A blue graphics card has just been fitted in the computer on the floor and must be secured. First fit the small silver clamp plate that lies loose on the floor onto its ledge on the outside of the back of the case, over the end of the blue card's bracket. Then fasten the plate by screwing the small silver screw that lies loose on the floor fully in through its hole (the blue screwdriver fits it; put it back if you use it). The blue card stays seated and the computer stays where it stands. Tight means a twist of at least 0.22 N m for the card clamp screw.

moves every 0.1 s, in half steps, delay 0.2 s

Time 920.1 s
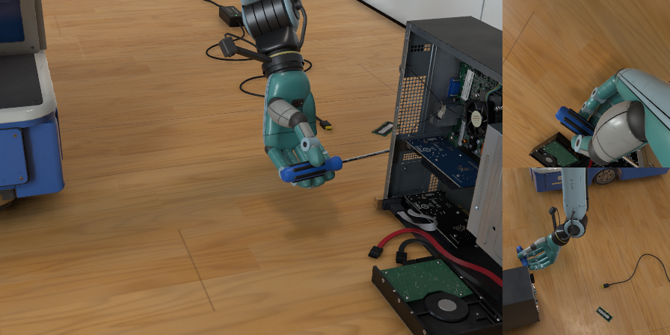C529 R526622474542523412482597517018t519538648i526575649m504573649r485571645l467570630e457487505

R501506503473500486500
R502506504472500485500
R502504504477500488500
hold
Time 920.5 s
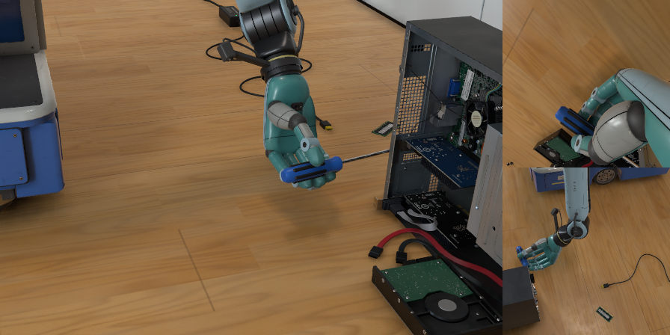C529 R526622474543513411487599508018t519538648i526575649m504573649r485571644l467570630e453495507

hold
hold
hold
R502498501500498500500
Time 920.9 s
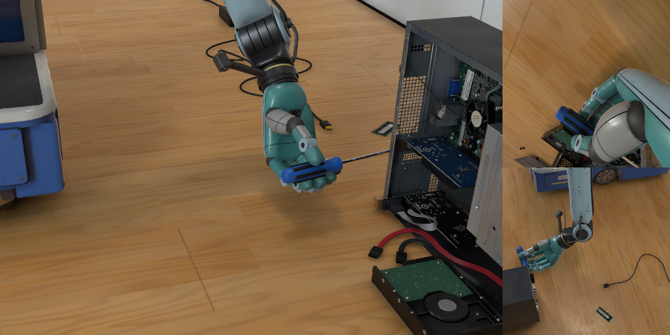C529 R526623474543504410491600500018t519538648i526575649m504573649r485571644l467570630e451500508

hold
hold
hold
R499498502
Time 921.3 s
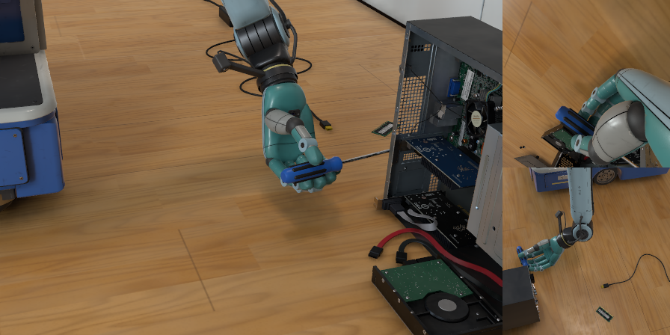C529 R526623474543503410491600499018t519538648i526575649m504573649r485571644l467570630e451500508

R497496501
R496496500
hold
hold
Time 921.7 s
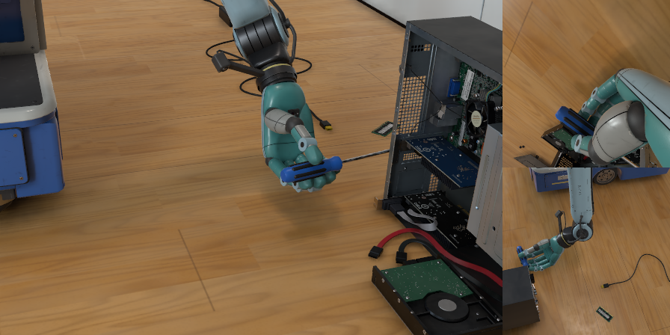C529 R525622474544503410491600500018t519538648i526575649m504573649r485571644l467570630e451499508

R497500501
hold
hold
R500502500
R500504500
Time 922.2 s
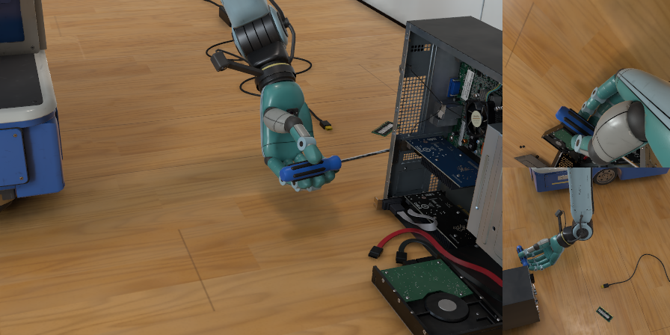C529 R525622474544504410491600500018t519538648i526575649m504573649r485571644l467570630e451499508

R504504500
R506502501
hold
R503498502502500501500e511492502
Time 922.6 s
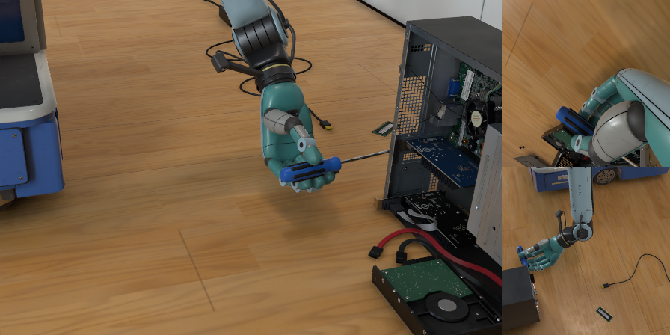C529 R525623474544504410491600500018t519538648i526575649m504573649r485571644l467570630e451500508

R503496502510500504500e528464501
R503492502518500509500
R504490500528500512500
R503490499529500513500
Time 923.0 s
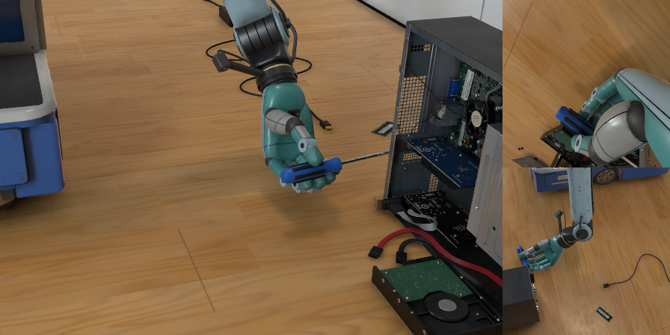C529 R525623474544507410489599503018t519538648i526575649m504573649r485571644l467570630e454496508

R504492498524500510500
R503494499
hold
hold
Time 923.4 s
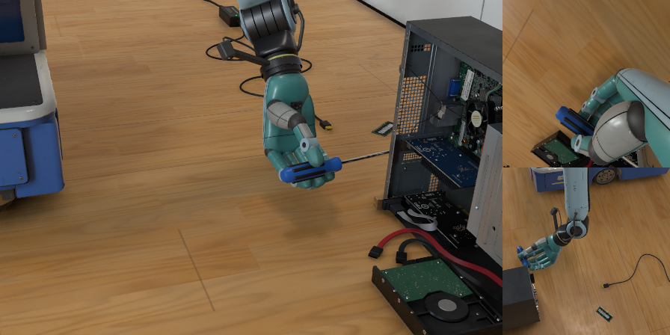C529 R526622474543521412483597515018t519538648i526575649m504573649r485571644l467570630e459486506

hold
hold
R500496500
R497496498
hold
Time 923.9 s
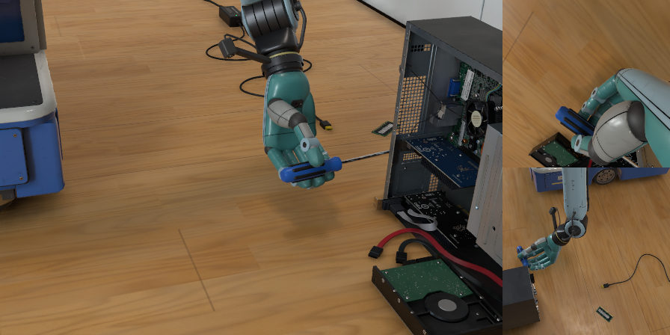C529 R525622474543522412483597516018t519538648i526575649m504573649r485571645l467570630e459486506

hold
hold
hold
hold
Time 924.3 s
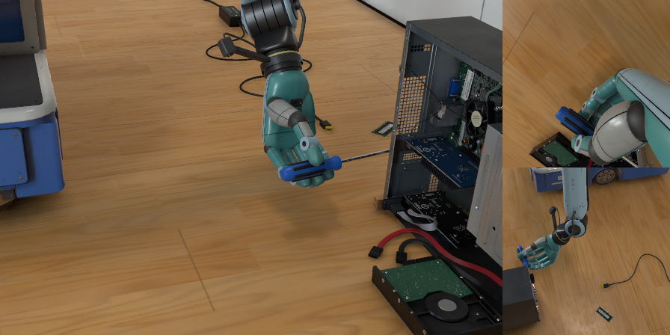C529 R525622474543522412483597516018t518538648i526575649m504573649r485571645l467570630e459485506

R501500498
R501502498t501517495i499492498m501495498
R504502500
R506500501
hold
R503500502498500499500
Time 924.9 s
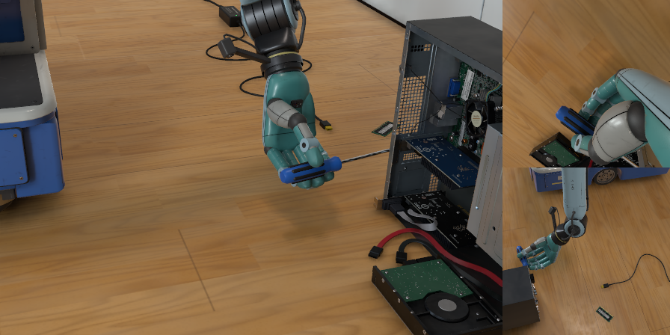C529 R526622474543522412483597517018t519538648i525575649m505574649r485571645l467570630e459485506

R502500501491500495500
R502504501482500491500t500515495r500499500
R501504503472500488500
R501506503471500487500
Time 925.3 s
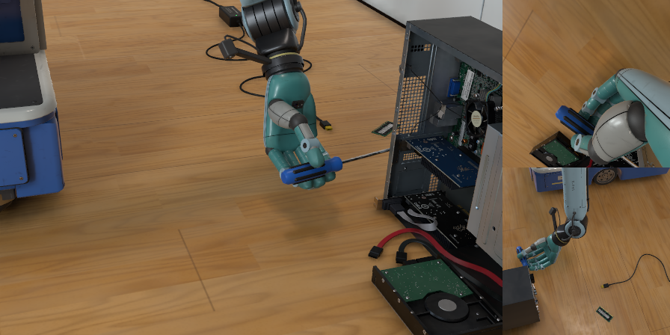C529 R526622474543519412484598513018t519539648i525576649m505574649r485571645l467570630e458488506

R501504503477500488500
R501502503
hold
hold
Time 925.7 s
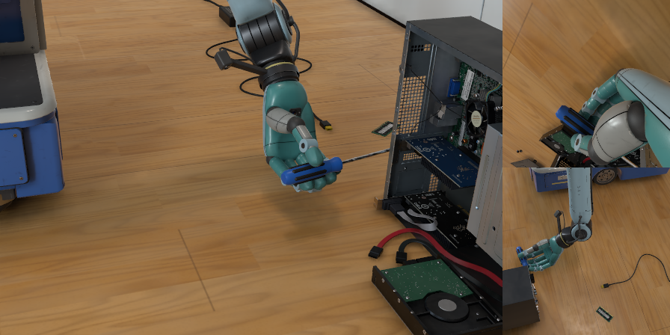C529 R526623474543505410490600501018t520539648i525576649m505574649r485571645l467570630e454498508

hold
hold
R497498501t499515495i500490497r500498499
R494498501
hold
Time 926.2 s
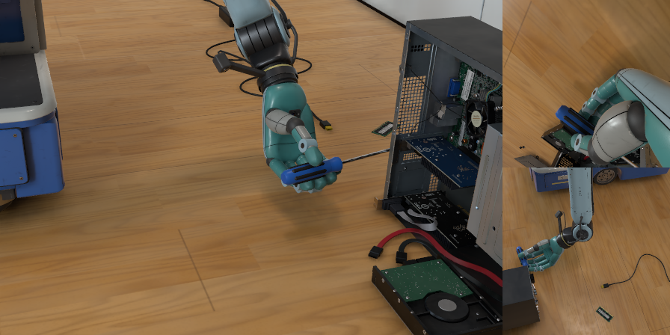C529 R526623474543504410491600500018t520539648i525576649m505574649r485571645l467570630e453498508

hold
Rt499517495
hold
hold
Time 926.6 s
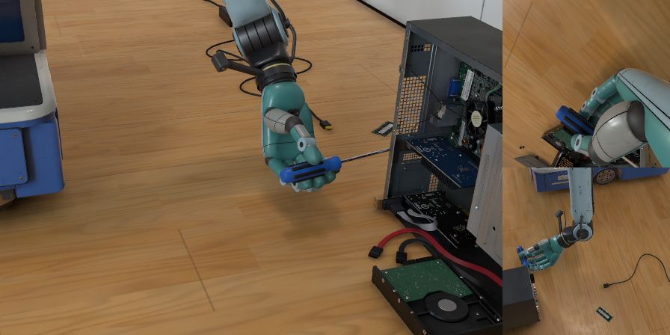C529 R525622474543504410491600500018t519539648i526575649m505574649r485571645l467570630e453498509

R500502500
hold
R502502501
R505500503
R505500503
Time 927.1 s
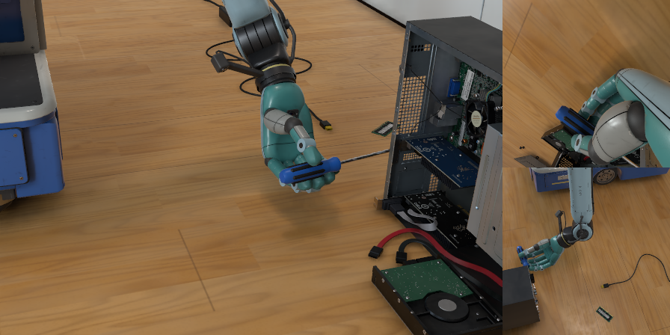C529 R525623474543504410491600500018t519539648i526575649m505574649r485571645l467570630e453498509

R504500500502500501500
R503498499509500505500
R503494499518500509500
R503490499528500512500t499516495
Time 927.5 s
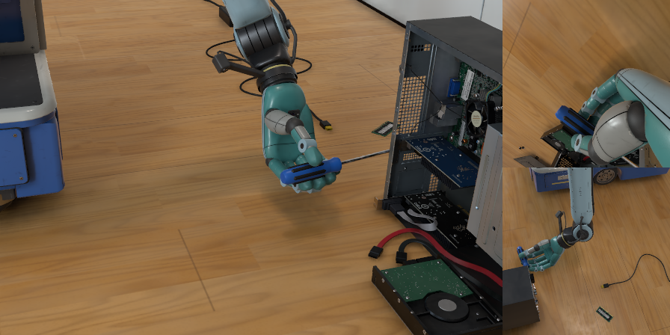C529 R526623474543505410490600501018t519539648i526575649m505574649r485571645l467570630e453498509

R503490499529500513500
R503492499524500510500
hold
hold
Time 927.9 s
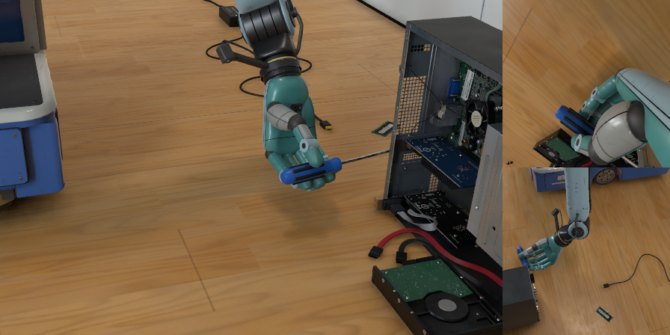C529 R526623474543519412484598514018t519539648i526575649m505574649r485571645l467570630e458488506

hold
hold
hold
R499496502500502500500
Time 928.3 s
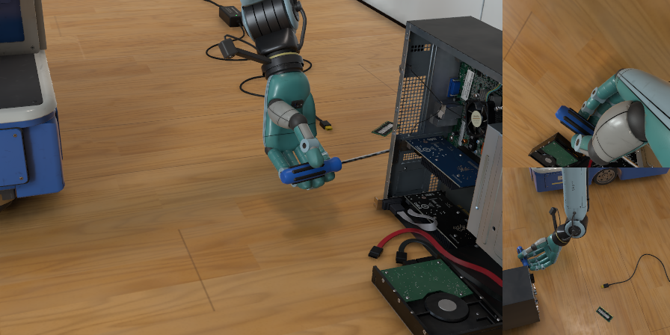C529 R526623474542523412483597517018t519539648i526575649m505574649r485571645l467570630e459486506

R494494501
hold
R496496500500502500500
hold
R498500499
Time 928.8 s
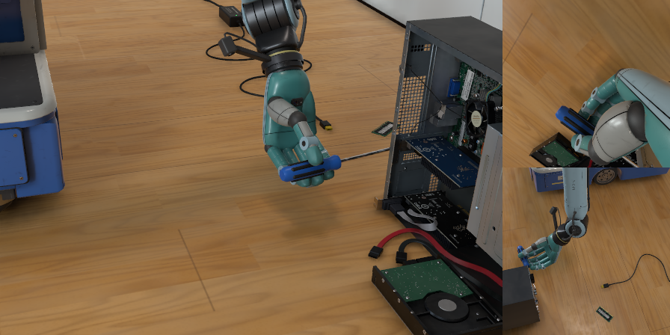C529 R525622475542523412483597517018t519539648i526575649m505574649r485572645l467570630e459485506

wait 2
R500502500
R500504500
R504504500
R506502501
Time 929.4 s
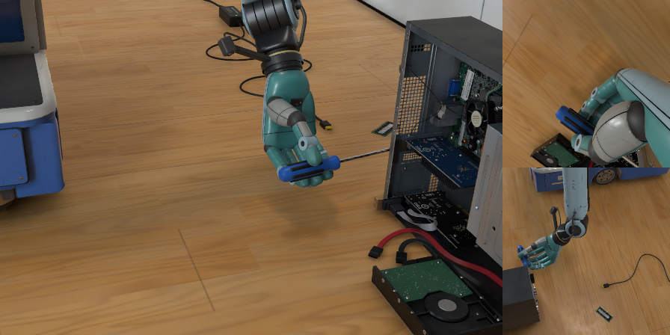C529 R525622475541523412483597517018t519539648i526575649m505574649r485572645l467570630e459485506

hold
R504498500498500499500
R503500502490500496500
R503502502480500490500
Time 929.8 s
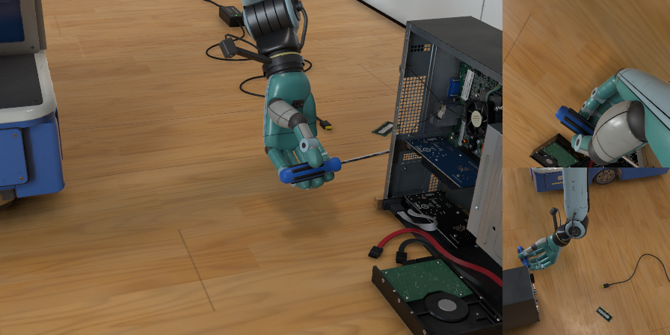C529 R525623475541523412483597517018t519539648i526575649m505574649r485571645l467570630e459486506

R501506503472500488500
R501506503471500487500
R501504503477500488500
R501502503
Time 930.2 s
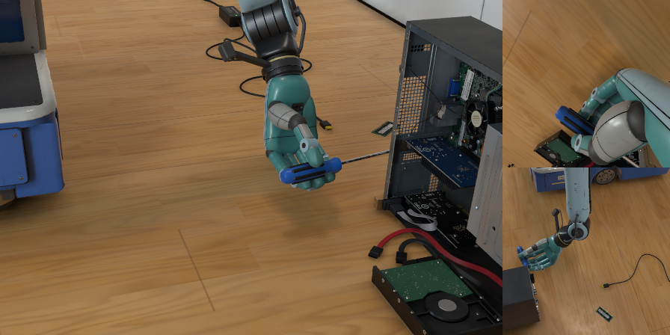C529 R526623474541513410487599508018t519539648i526575649m505574649r485571644l467570630e456494508

hold
hold
hold
hold
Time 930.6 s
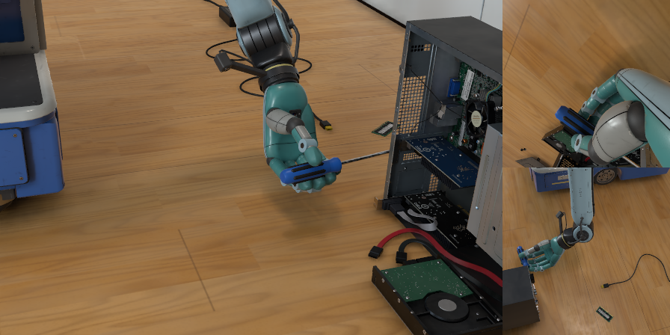C529 R525623475542504409491600500018t519539648i526575649m505574649r485571644l467570630e453499509

R499498502
R494496501
hold
hold
hold
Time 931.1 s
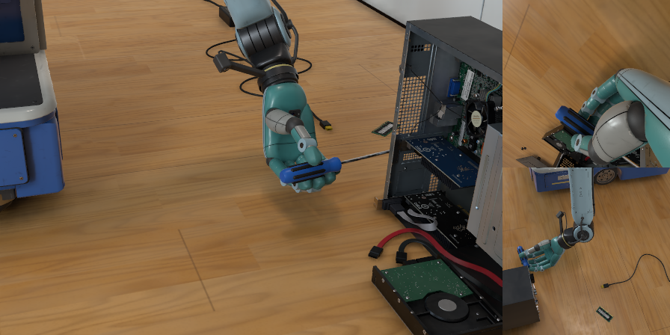C529 R525623475542503409491600500018t519539648i526575649m505574649r485571645l467570630e453498509

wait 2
R502498501
R505498503
hold
R504500500502500501500
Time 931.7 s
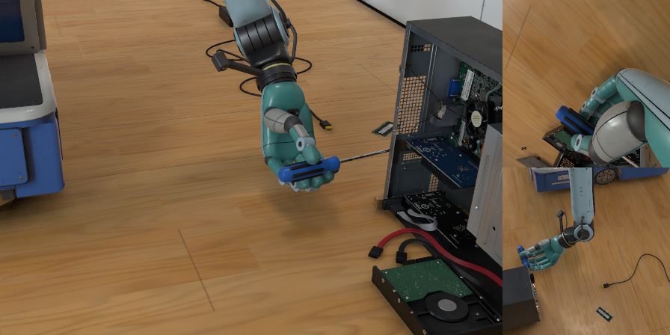C529 R525622475542503409491600500018t519539648i526575649m505574649r485571645l467570630e453498509

R504498500509498505500
R503494499520500510500
R502490501528500512500
R503490499529500513500
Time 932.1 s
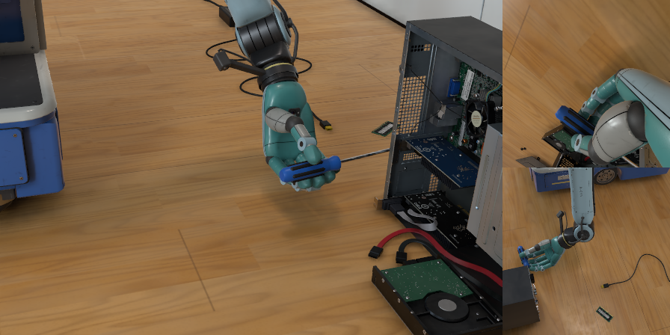C529 R525623475542506409490599502018t519539648i526575649m505574649r485571644l467570630e455496509

R503492499523500509500
hold
hold
hold
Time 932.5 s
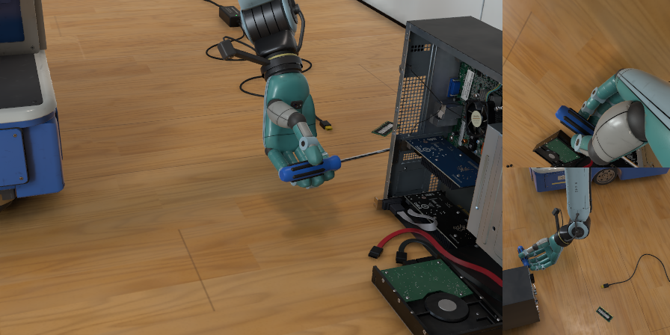C529 R525622475542520411484598515018t519539648i526575649m505574649r485571644l467570630e459486507

hold
R498498499
R493498500502502501500
R490498508502508501500
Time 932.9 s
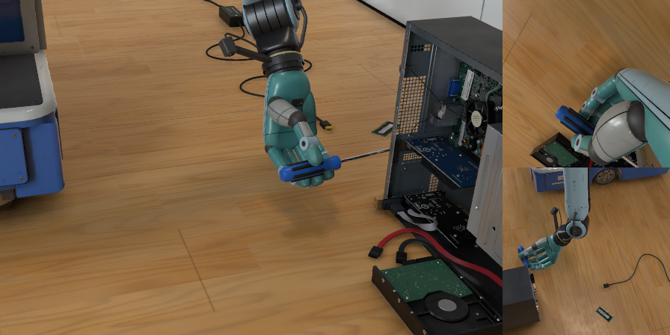C529 R525622475541522412483597516018t519539648i526575649m505574649r485571644l467570630e459486507

R488500519500514500500
R490502531490520496500
R491504537483522494500
R491504530483518494500
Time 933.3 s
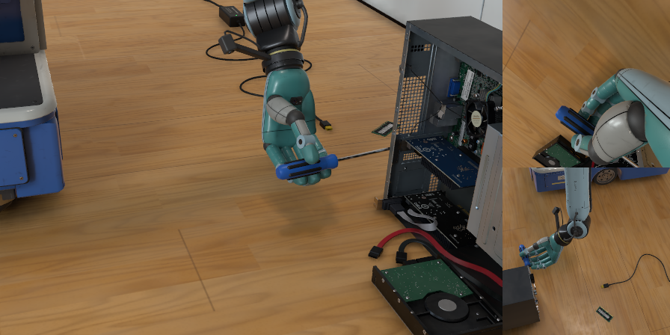C529 R524622477536522409484597517018t519539648i526575649m505574649r485571644l467570630e459487508

R493502519
R496500510
hold
hold
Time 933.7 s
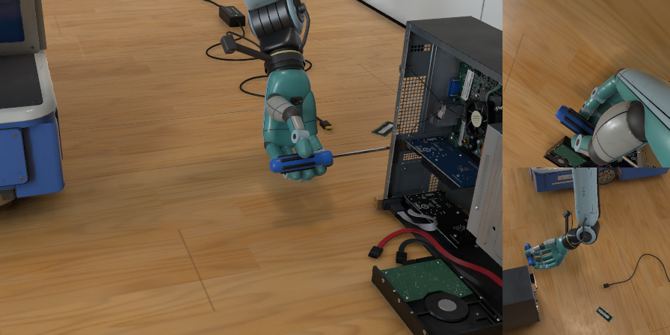C529 R522622481530514405488599511018t519539648i526575649m505574649r485571644l467570630e456494512

hold
R501500503491502499500
R500502507482504496500
R500502512474508496500
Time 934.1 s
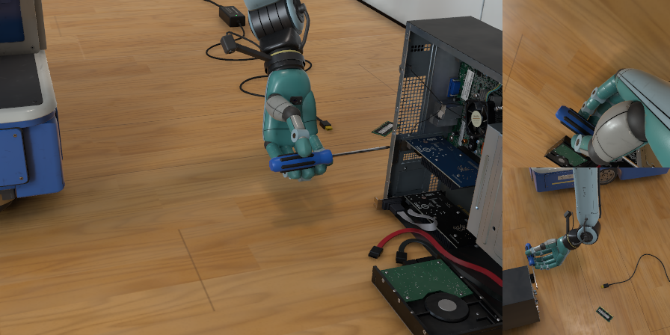C529 R522622481529513405488599510018t519539648i526575649m505574649r485571644l467570630e456495512

R498502511477506495500
hold
R498498503492502498500
hold
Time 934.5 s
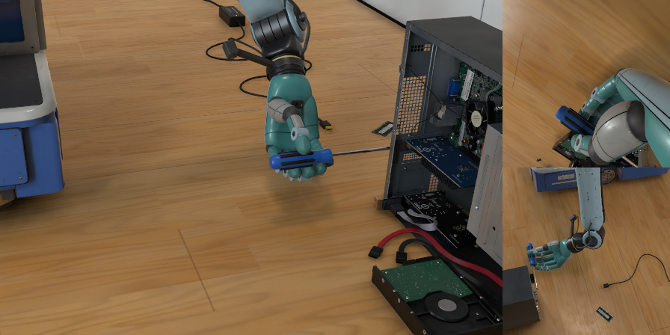C529 R522622482526502403490600499018t519539648i526575649m505574649r485571644l467570630e451507513

R500500500498500499500
R500500500
hold
R502500497t498515495
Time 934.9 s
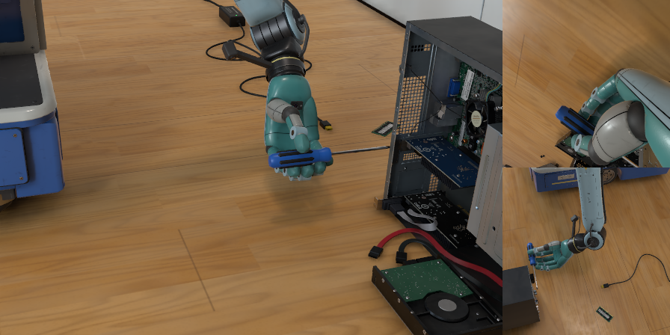C529 R522622482526500403491600498018t519539648i526575649m505574649r485571644l467570630e450508513

R504502493
R505504491
hold
Rt499517495
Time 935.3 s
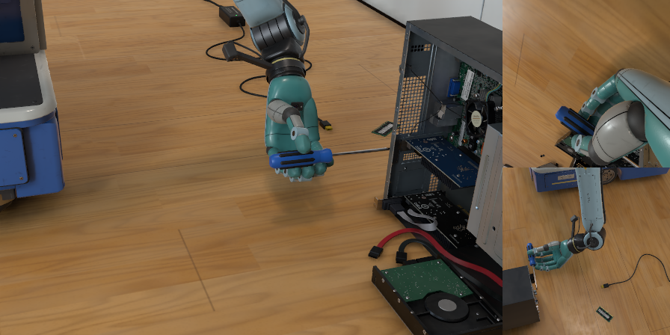C529 R523622481526500403491600497018t518538648i526575649m505574649r485572645l467570630e450509512

hold
hold
R499500497
R500498496
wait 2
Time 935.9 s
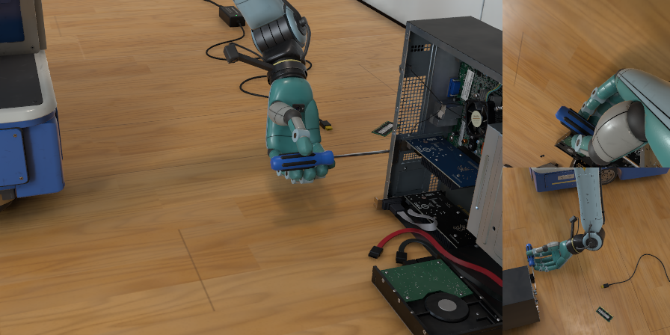C529 R523622481526500403491600497018t518538648i526575649m505574649r485572645l467570630e450509512

hold
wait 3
R503498502
R507498504
hold
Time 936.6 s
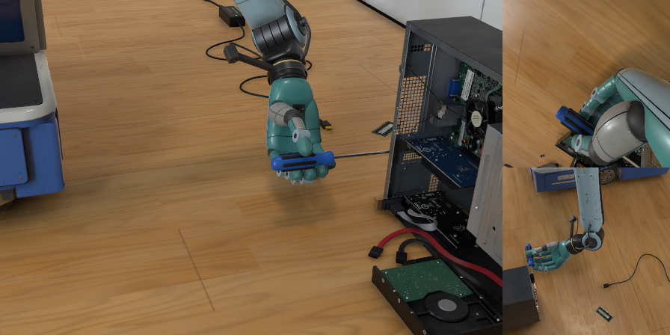C529 R523622481526500403491600497018t518538648i526575649m505574649r485572645l467570630e450509512

hold
hold
hold
R504506500501500494500e500504500
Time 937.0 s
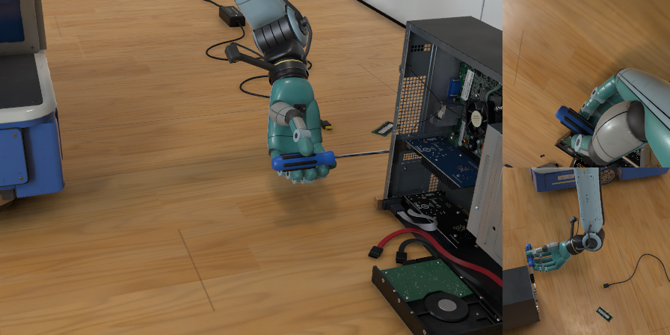C529 R523622481526500403491600497018t519539648i526575649m505574649r485572645l467570630e450510512

R504512500504500490500e506496501
R504510500514500492500e530458504
R504502500523498498500t499516495e552418504
R504492500532498506500
R504488500539498510500
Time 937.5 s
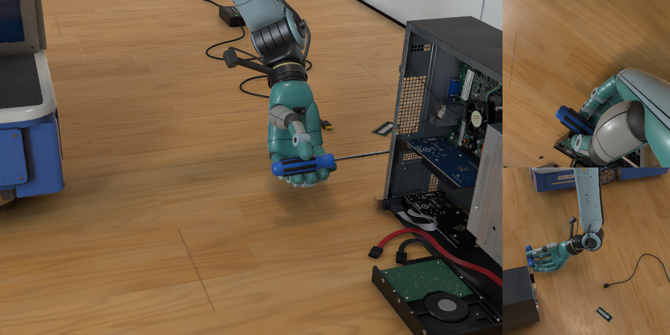C529 R523624481526504403494600502018t519539648i526575649m505574649r485571644l467570630e453506512

R504482505534502514500
R503478511521510515500
R502482515503512511500
R503490514483510504500
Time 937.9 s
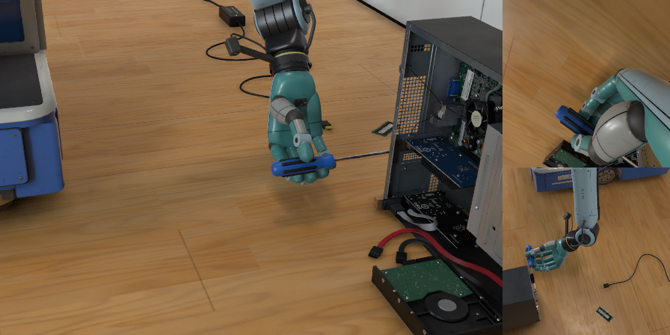C529 R523624481526520405489598517018t519538648i526575649m505574649r485571645l467570630e460493512

R504500509470506496500
R503504507466502493500
R502498501473496495500m499495499
R502488492480490502500
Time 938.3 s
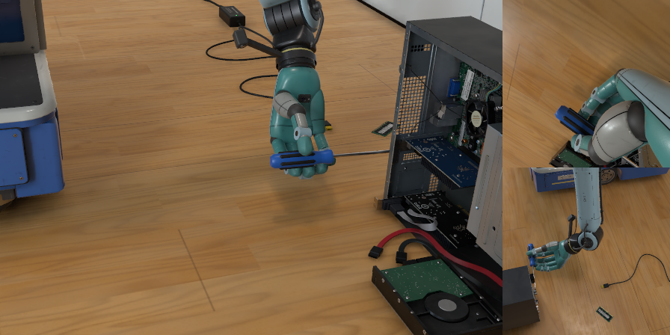C529 R523622483520511403488599509018t519538648i526575649m505574649r485571644l467570630e457501513

R505482489495488509500
R505482489512490512500
R506484494527496514500t499515495
R505484496538500514500t499514496i499491498m501496498
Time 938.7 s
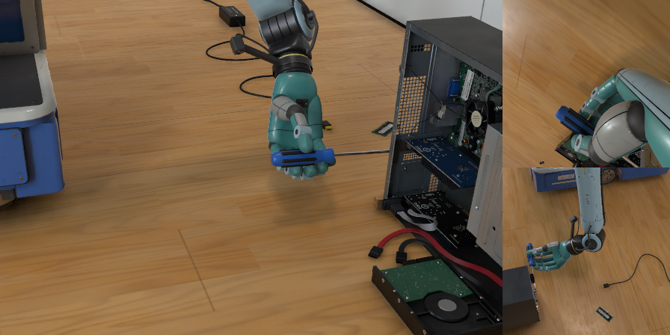C529 R523621481524506403485599502018t519538648i526575649m504574650r485571645l467570630e456502513

R504494498538502507500
R504510498531500491500t498513496
R502524501516500482500
R502524501495500478500i500492497
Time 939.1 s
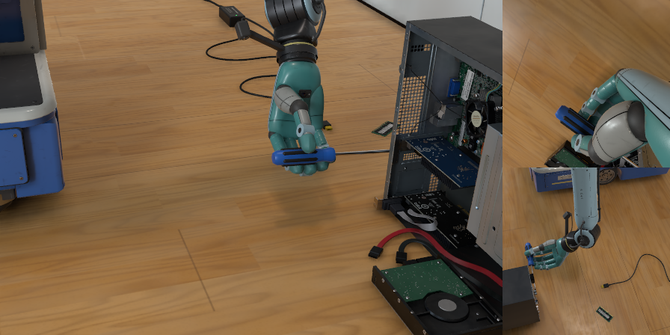C529 R523620481524523406480596518018t519539648i526575650m505574650r485572645l467570630e463489511

R502518504477502481500t498512497
R502512504464502482500
R502504504464500490500t498514496i499491498
R501494503472500499500t498515496
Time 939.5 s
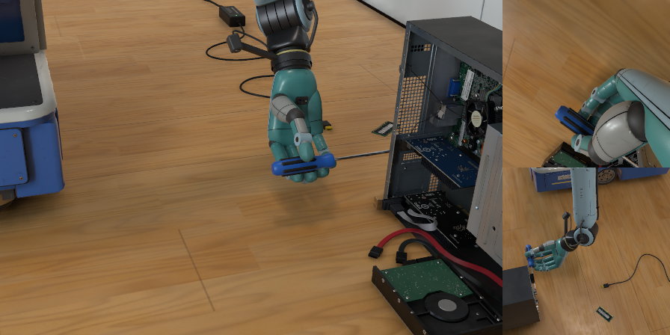C529 R523624481525515405491599514019t519538648i526575649m505574649r485571644l467570630e459495512

R501486503482498506500
Rt498514496
Rt498512496i499492498m500496499
Rt498511497i499493498
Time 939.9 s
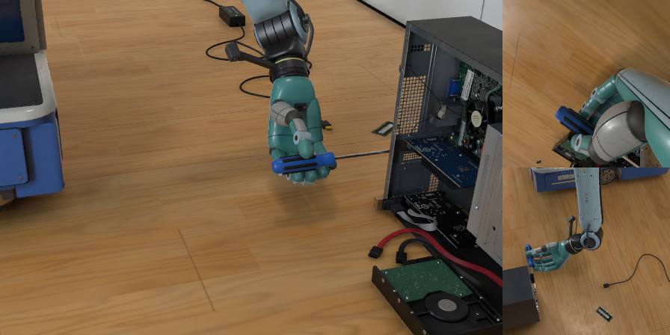C529 R523622481526504403490600502018t519538648i526575650m505574649r485571644l467570630e455503513

Rt498510497i499494498r500499500
Rt498509497
Rm500497499
R502498504500502500500r500498499
R503498511500508500500t498512497i500492498m500496499
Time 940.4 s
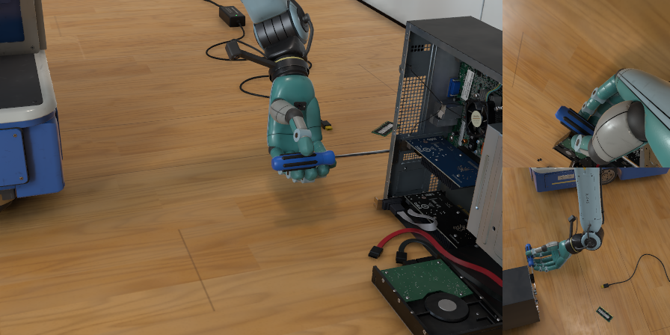C529 R523622481526503403490599501019t519538648i525575649m505574650r485572645l467570630e455504513

R502496515504512500500t498514496i500491497m500495498
R503494514517510503500
R504490509526506507500
R503488502537502509500i499492498m500496499
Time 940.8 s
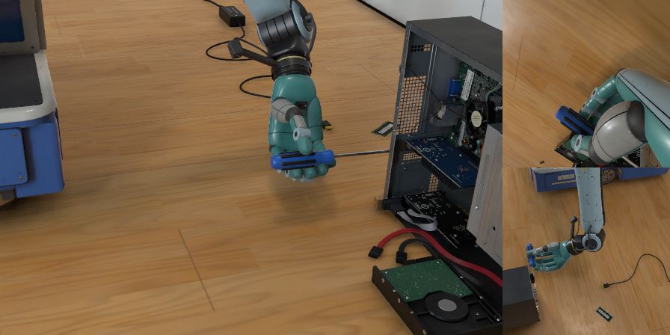C529 R523622482522506403489599503018t519538648i526575649m504574650r485571644l467570630e454505513

R505488496539498510500
R506488483531488507500
R506492471516480505500
R506498475494480499500
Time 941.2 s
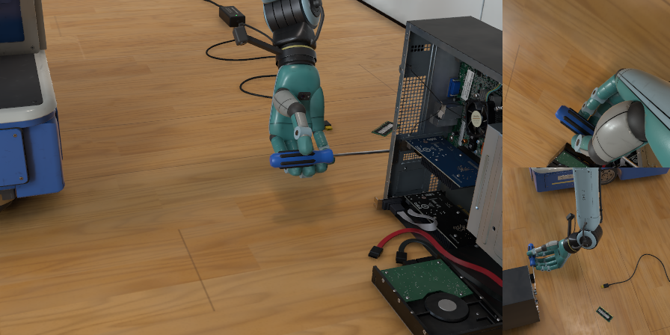C529 R523622482522524405484597520018t519538648i526576650m504574650r485572644l467570630e463489511

R505504484476488493500
R504508498465494488500t498512496
R502510504463500484500
R500512512473506483500
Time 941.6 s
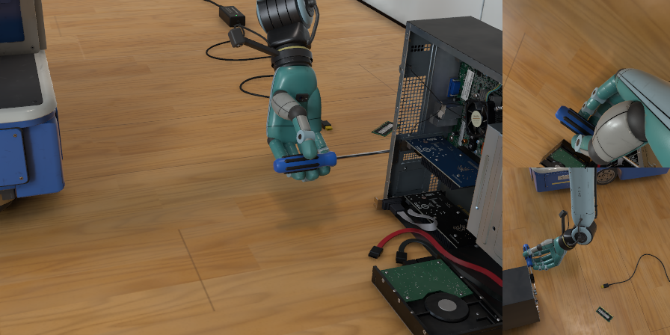C529 R524622479530517406485598513018t519538648i525576650m504574650r485572644l467570630e461491511

R499514516489510484500
R501508514510508492500m501495498
R502500508526504500500t498513496
R502492504536500506500i500491497
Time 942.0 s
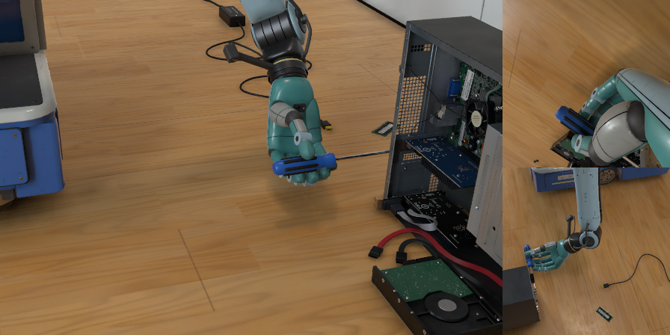C529 R523624480527506404492600504018t519538648i525575650m504574650r485572644l467570630e455502512

R503486499538498511500t498514496
R504474500525500520500
R504466500509500524500t498515496
R503474502490502517500
